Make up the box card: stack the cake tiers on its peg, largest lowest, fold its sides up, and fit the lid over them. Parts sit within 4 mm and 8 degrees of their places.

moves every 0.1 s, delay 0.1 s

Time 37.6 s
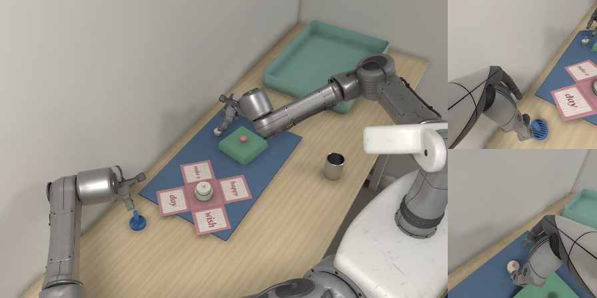C546 R499744525453588507514500599033t513517634i516585635m507547580r489543571e607686502 L436735438523597510541500409019t516474622i517425623m507453581r489457572e438695324

R500499499
hold
R501499499
R501500499t500501500i500498500
R498505500t501504500i500495500
R495510501
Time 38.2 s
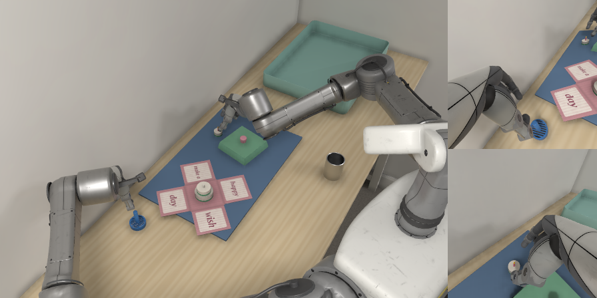C546 R498744525453588507514500599033t513517634i516585635m507547580r489543571e607686502 L436735438523597510541500409019t516474622i517425623m507453581r489457572e438695324

R495514500i500495500
R496515500t501503500i500495500
R498514500i500495500e493507498
R499513499t501503500i500495500
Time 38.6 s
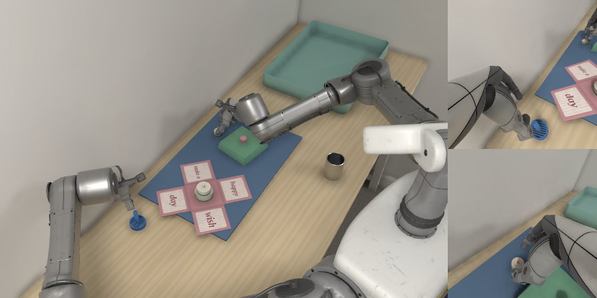C546 R496750525453588507514500599026t514521634i516579635m507547580r489543571e604690502 L436735438523597510541500409019t516474622i517425623m507453581r489457572e438695324

R499511499t501504500i500495500
R501510500i500495500
R501505500t501504500i500495500
Rt501504500i500495500
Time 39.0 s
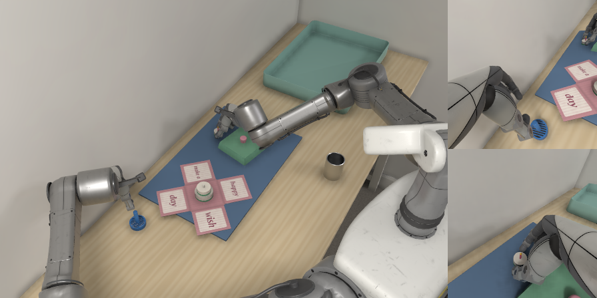C546 R495755525453588507514500599019t514525634i517573636m507547580r489543571e603692501 L436735438523597510541500409019t516474622i517425623m507453581r489457572e438696324

Ri500495500
Rt500504500i500494500
Rt500502500i500496499
Rt500507498i501493497m500500498r500501498
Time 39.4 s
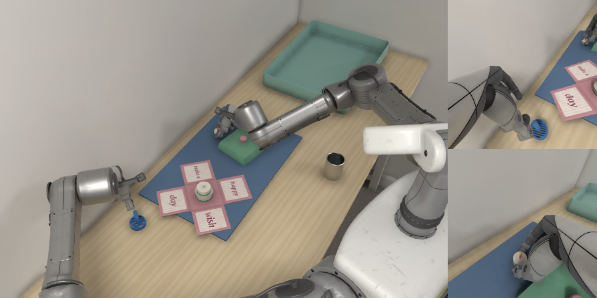C546 R495756525453588507514500599015t515527634i516568636m507547580r489543571e603693501 L436735438523597510541500409019t516474622i517425623m507453581r489457572e438696324

Rt501512497i502489496m500500496r500500497
Rt501512497r500500497
Rt501512497m500500497r500500497
R501497500t501512497m500500497r500500497
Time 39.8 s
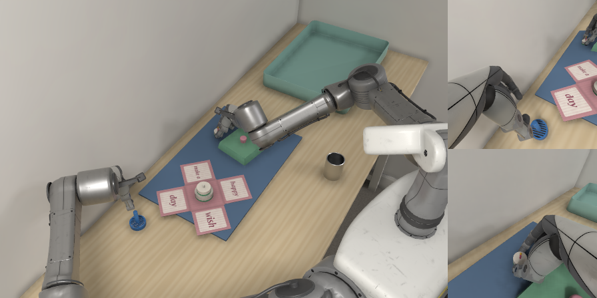C546 R495756525453588507514500599013t515528634i517567635m507547577r489543569e603693501 L436735438523597510541500409019t516474622i517425623m507453581r489457572e438696324

R501487500t500511498m500500497r500500497
R501475499t500511498m500500497r500500497
R501463498t500511498m500500497r500501497e500478503
R500457493500499500500t500511498m500500497r500501497
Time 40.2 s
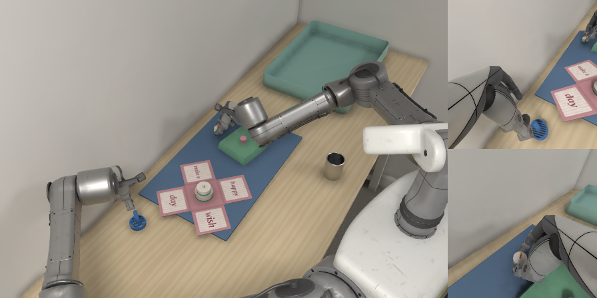C546 R495751525453588507514500599013t515528634i517567635m507548573r489543565e603690501 L436735439523597510541500409019t516474622i517425623m507453581r489457572e438696324

R497463476500496500500t500511497m500500497r500501497
R494474458499493500500t500511497m500500497
R491487445499491500500t500511497m500501497r500501498e488496498
R490495439500490500500t500511498r500502499e484499497
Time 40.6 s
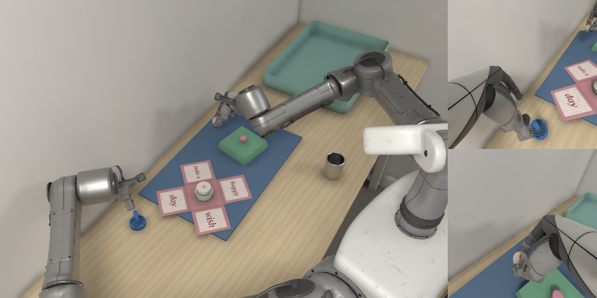C546 R494737516452588505509500600013t515529634i517567635m507548570r489545562e604683502 L436735438523597510541500409019t516474622i517425623m507453581r489457572e438696324

R490499436500489500500t500511498e481504496
R490500436500489500500t500511498e478506495
R489499437499489500500t500511497e476505494
R490500437499489499500t500511497e472505492
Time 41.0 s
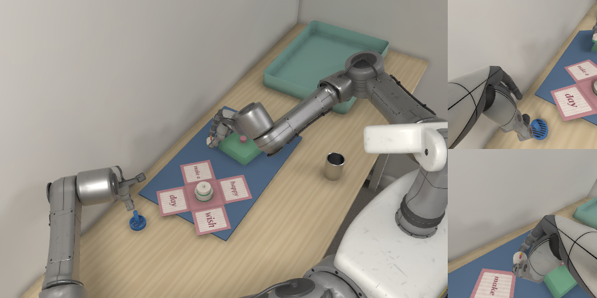C546 R490735490452588498495499600013t515528634i517567635m507549568r489547560e597683501 L436735438523597510541500409019t516474622i517425623m507453581r489457572e438695324

R491501439499489499500t500511497e472507491
R492504444500490500500t500511497e473509490
R494511461500493500500t500511497e481512492
R498516480t500511498e489513494
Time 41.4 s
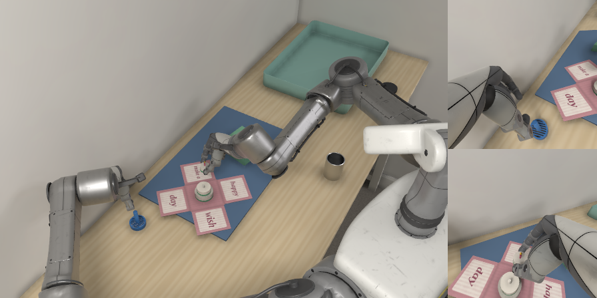C546 R486736465453588491480500598013t515529634i517567635m507549568r489547560e585686497 L436735438523597510541500409019t516474622i517425623m507453581r489457572e438695324

R500512493499499500500t500511498
Rt500511498
Rt500511497
Rt500511497
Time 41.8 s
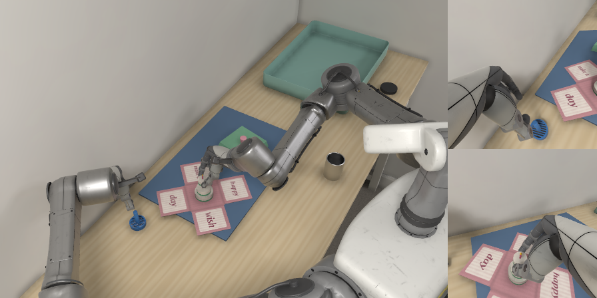C546 R485741460454588489477500597013t515528634i517567635m507549568r489547560e582689495 L436735438523597510541500409019t516474622i517425623m507453581r489457572e438695324

R502500500t500511497
R502504501t500511497
R502507501t500511497
R502508501t500511497
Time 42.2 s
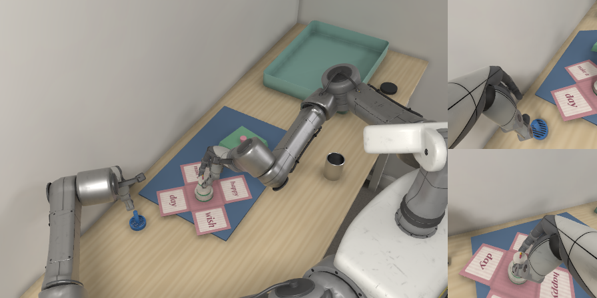C546 R485742460454588489477500597013t515529634i517567635m507549568r489547560e583690496 L436735438523597511541500409019t516474622i517425623m507453581r489457572e438695324

R501508500t500511498
R501508500t500511498
R501507500t500511498
R502504500t500511497
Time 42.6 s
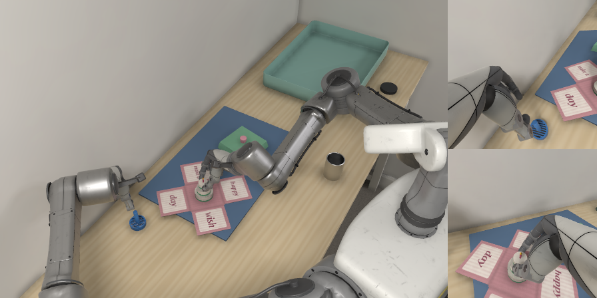C546 R485745460454588489477500597013t515528634i517567635m507549568r489547560e583692495 L436735438523597511541500409019t516474622i517425623m507453581r489457572e438695324

Rt500511497
Rt500511497
Rt500511497
Rt500511498
Rt500511498
Rt500511498
Rt500511497
Rt500511498i501491498
Rt499503500i500502501m500500501
Rt497490502i499519503m500500502r500499502
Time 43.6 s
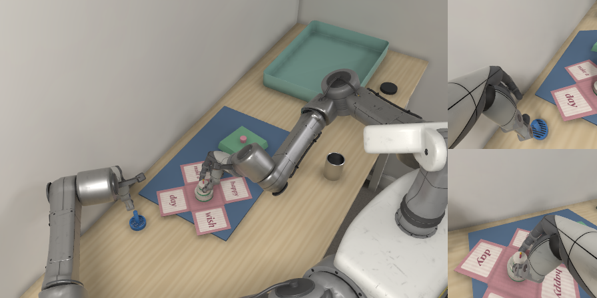C546 R485747460454588489477500597013t515529634i517568635m507549568r489547560e583693495 L436735438523597511541500409019t516474622i517425623m507453581r489457572e438695324

Rt495475502i498536501m499499508r500498506
Rt495467500i499538498r500497508
Rt496471497i501526496m500500507r500499506
Rm500500506r500499506
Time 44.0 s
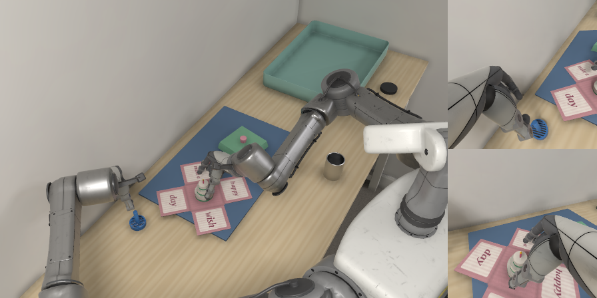C546 R485747460454588489477500597059t510501636i515605636m507548575r489544567e583693495 L436735438523597510541500409019t516474622i517425623m507453581r489457572e438695324

Rm500499505
hold
R501496500t501503500i500497501
R501489500t501507501i500493501
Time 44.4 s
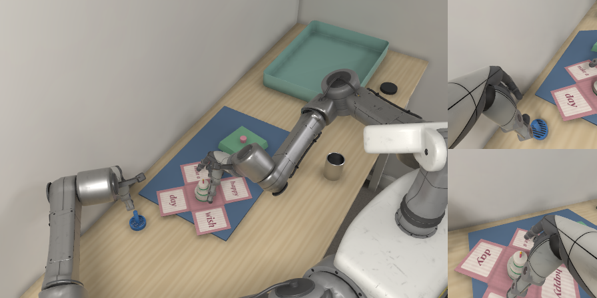C546 R485747460454588489477500597072t509491633i517611635m507547580r489543572e583693495 L436735438523597511541500409019t516474622i517425623m507453581r489457572e438695324

R502482500501500499500t502509501i500490501e498486502
R506478500501500498500t502510500i500490500e499480503
R511476502501501496500t502510500i500490499
R516474503502502493500t502509497i500490495
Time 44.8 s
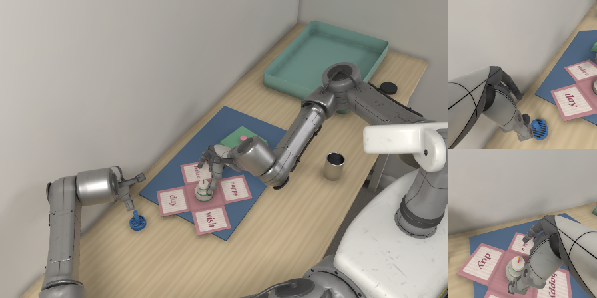C546 R487739460455589490477500597055t511502634i517599636m507547581r489543572e583688496 L436735438523597511541500409019t516474622i517425623m507453581r489457572e438695324

R521477505503503491500t502509494i500490492
R529487506503504488500t502509491i499490490
R536497508503505486500t502510490i500491492e506483503
R540502509504505485500t502510494i500490496e506484503
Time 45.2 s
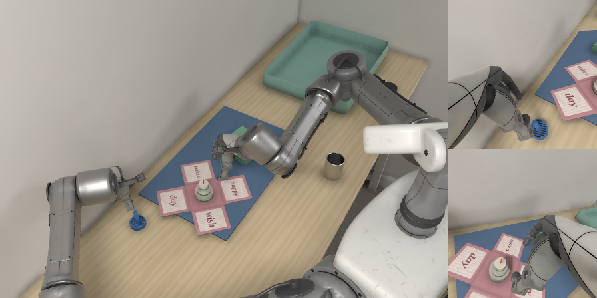C546 R497733463468594495482499598035t513514627i516585626m507547581r489543572e584680497 L436735438523597511541500409019t516474622i517425623m507453581r489457572e438695324

R541503509504505484500t502510497i501496499e507487503
R540504509503505484500i500496499e507481503
R535507508503504485500t499499502i500498499e503477500 L503501502500500501500
R527512507503503488500t499499503i501492498m500500498r500500498e501487500 L508505506499501504500
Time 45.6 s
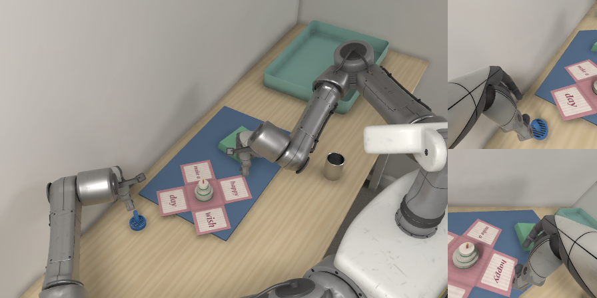C546 R513734467488599502488497599021t515525622i517578623m507547581r489543572e588673498 L436735438523597511541500409019t516474622i517425623m507453581r489457572e438695324

R520518504502502492500t499494499i500498500m500501500r500500499e499503499 L513511510498502506500
R513518504501502495500t500500498e499509500 L514512514499503508500
R510519502500502496500m500500501r500500501e498510500 L517516516498504509500
R505519500t501504499 L519518517498504510500
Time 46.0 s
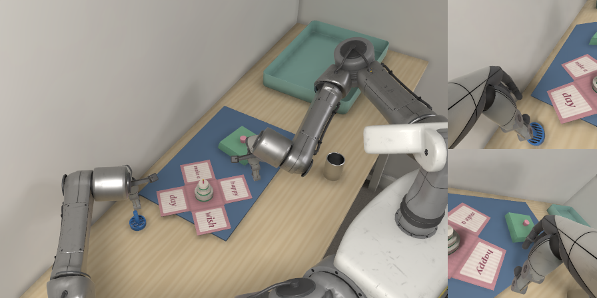C546 R521741469498600504491496599024t515521622i517575623m507547580r489543571e588671499 L440740443514599508538502407019t516474622i517425623m507453581r489457572e438696328

R502517499t500505499i500496499 L518518516498504510500
R501517500t501511498i502489497m500500497r500500497 L515519513499503508500
R501517500t500501500i500501500m500501500r499500500 L511518509499502506500
R501516499t500500501m500500501r500500501 L508518506499502504500
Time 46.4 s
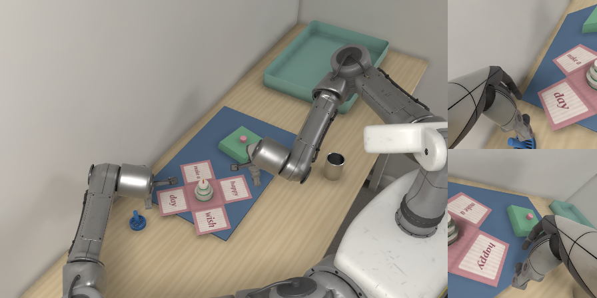C546 R521749469500600504491496600013t516529621i518569622m507547579r489543570e587676498 L446748449502600505533504406019t516474622i517425623m507453581r489457572e439698336

R501515499i499507502m500500502r500500502 L506516504500501503500
R501514499 L504515502
R501511500 L503511500500500501500
L501505500
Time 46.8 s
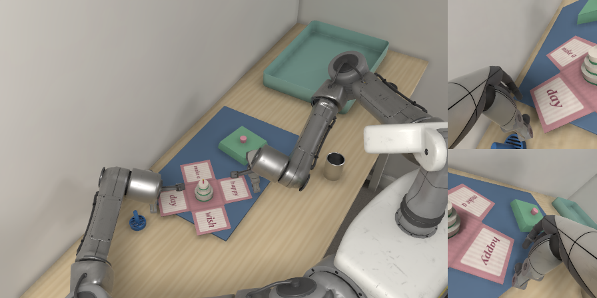C546 R521755469500600504491496600019t516526622i517575623m507547580r489543572e587681498 L448755451499600504532504405019t516474622i517425623m507453581r489457572e440702339

hold
R501499499
hold
R501501499 L501501499501500500500
R501505500501501500500 L501506499503499501500
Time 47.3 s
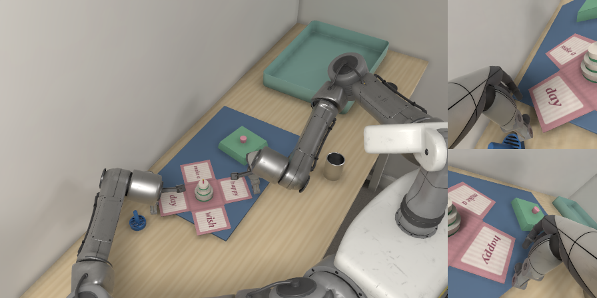C546 R521756469500600504491496600019t516526622i517575623m507547580r489543572e587682498 L448756451499600504531504405019t516474622i517425623m507453581r489457572e440702339

R500507500502502500500 L502510499506498502500
R499506499503504501500e492505497 L502509499510497503500
R498503498502504501500 L503505499510497503500
R497501498501503500500 L504501499507496502500
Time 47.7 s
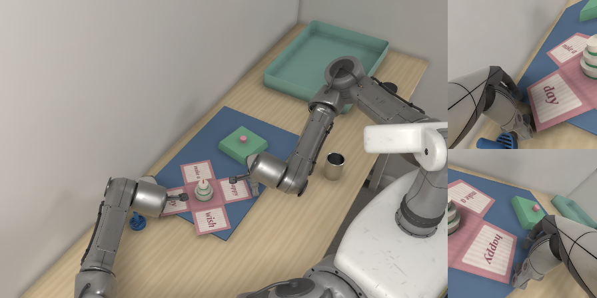C546 R521759469499600507495493600018t516527622i517575623m507547580r489543572e585684497 L448760451495599514534515407019t516474622i517425623m507453581r489457572e441706336

R497500499t500499500 L505500500502496501500
R497500499500501500500 L505500501
R497500499 L504499501499499500500
R498500499498501500500 L504499501497499499500
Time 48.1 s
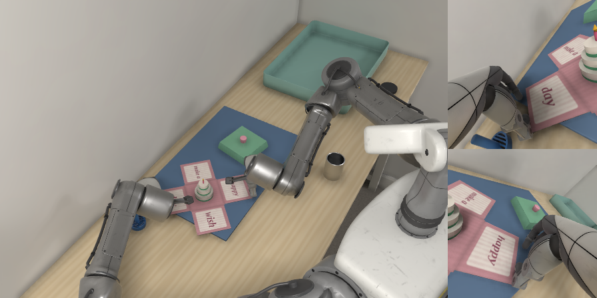C546 R520759469500600507497493600018t516527622i517575623m507547580r489543572e583685496 L449760451493598517538518409019t516474622i517425623m507453581r489457572e442709334

R499499500496500500500 L504498501496500499500
R499498500492499500500t500498501 L503498501494500498500
R499497500489499500500 L504497502491501497500
R499496501487498500500 L504497502489504496500
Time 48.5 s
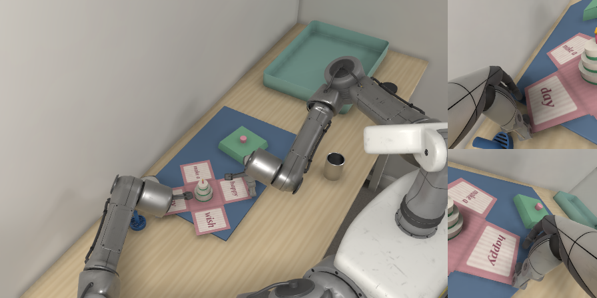C546 R519759468501600499496501600019t516526622i517576623m507547580r489543572e585684497 L449760451496599511538511408019t516474622i517424623m507453581r489457572e442707337

R498495501486495499500 L505496502488507496500
R497496500489492499500 L505496502490509497500t500499500
R498496499494489501500 L505496501494510497500
R500496499501486504500e513496504 L504495500499509497500
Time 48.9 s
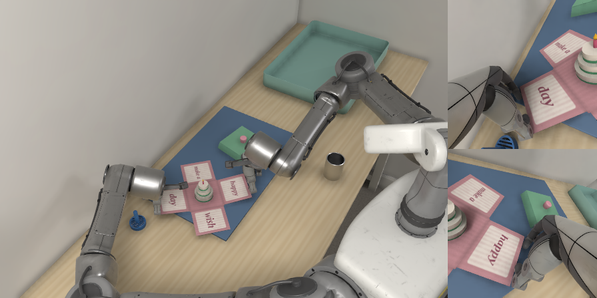C546 R519758468503598483488517598020t515525623i517576624m507547580r489543572e591682500 L450759452500600496528496404019t516474622i517424623m507453581r489457572e441703343

R502494499506486506500e511497503 L503493499503506496500
R501493498509491509500i500499500e508501502 L503491499504502494500
R499491498509498510500t500501500 L504489500505500493500
R497489498508502510500 L505487501506498494500i500501500
